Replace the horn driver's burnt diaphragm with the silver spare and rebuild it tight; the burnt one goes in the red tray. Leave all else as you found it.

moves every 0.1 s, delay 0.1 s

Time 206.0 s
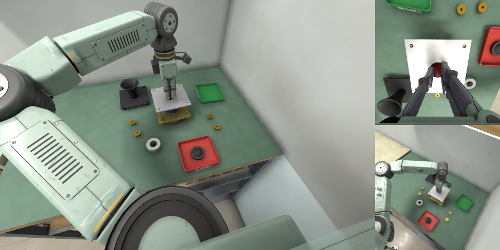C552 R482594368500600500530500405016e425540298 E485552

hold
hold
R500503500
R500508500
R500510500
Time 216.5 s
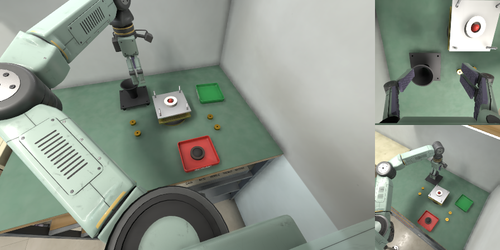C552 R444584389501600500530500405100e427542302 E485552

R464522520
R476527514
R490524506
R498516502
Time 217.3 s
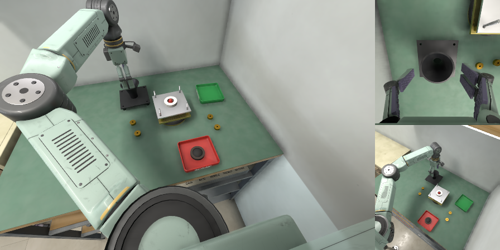C552 R434597395500600500530500405100e427549305 E485552

hold
R500507501
R500514501
R500518501
R500516500500500500474
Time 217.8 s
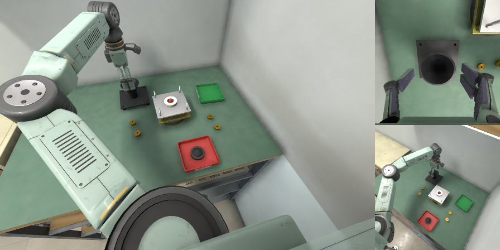C552 R434600395500600500530500405100e426551305 E485552

R500510500
R500505500
hold
hold
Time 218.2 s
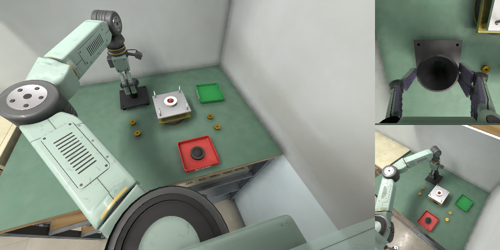C552 R434604395500600500530500405083e426553305 E485552

hold
R501496500
R501492500500500500492
R500485500
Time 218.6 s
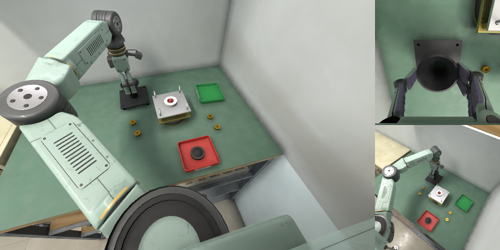C552 R434603395500600500530500405081e426552305 E485552

R500478500
R500463500
R502451498
R509446495
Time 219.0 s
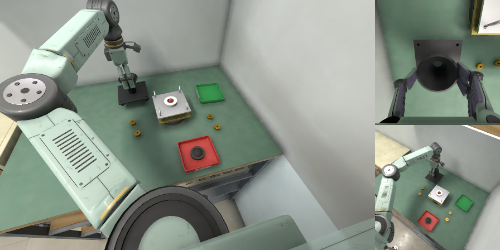C552 R434594395500600500530500405081e428548306 E485552

R518448491
R528458485
R537466479
R543476475
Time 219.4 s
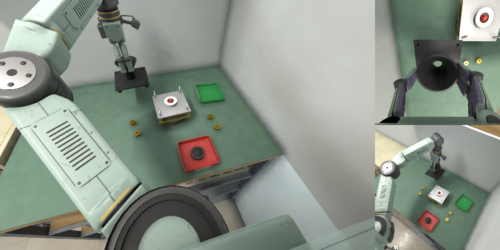C552 R441574391500600501530501405081e431538305 E485552

R546481474
R548485474
R548486474e503484491
R549488473
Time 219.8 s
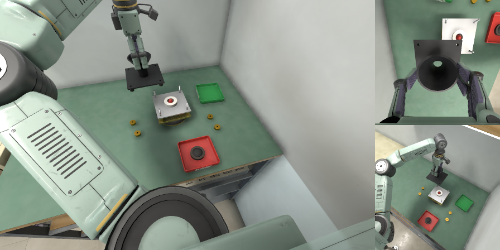C552 R462564379499600501530501405081e431529298 E485552

R547494474
R540509478e498501499
R529523484e492517505
R515524492e491521507
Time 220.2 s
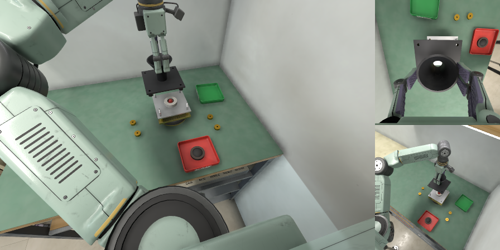C552 R478563370499600501530501405081e432527297 E485552

R506518498
R501510500
R500507500
hold
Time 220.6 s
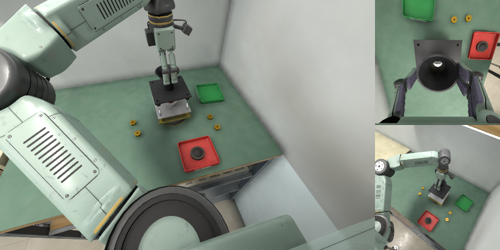C552 R482572368500600500530500405081e429534299 E485552

R500501500
hold
hold
R500506500
R499511500
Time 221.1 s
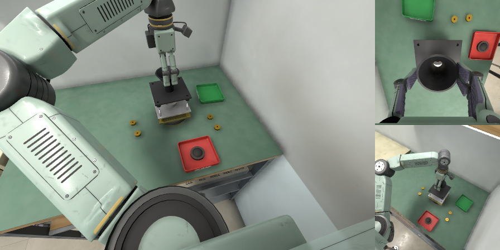C552 R482573368500600500530500405081e429534299 E485552

R499512500
R500509500
R500507500
R500507500
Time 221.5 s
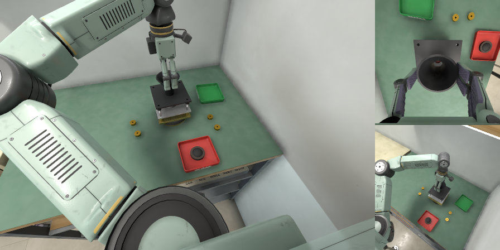C552 R482578368500600500530500405081e427536299 E485552

hold
hold
hold
R500503500
R500507500
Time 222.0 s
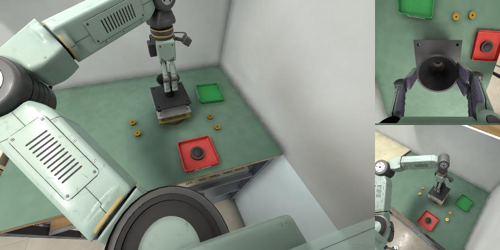C552 R482579368500600500530500405081e427537299 E485552

R500510500
R500509500
R500509499
R500508499
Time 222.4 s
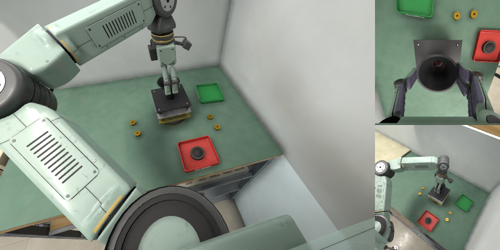C552 R482583368500600500530500405081e426539299 E485552

R500507500
R500506500
hold
hold
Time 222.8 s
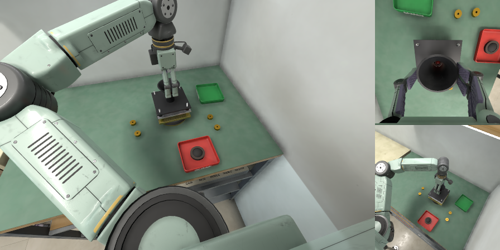C552 R482586368500600500530500405081e426540299 E485552

R500502500500500500519
hold
hold
hold
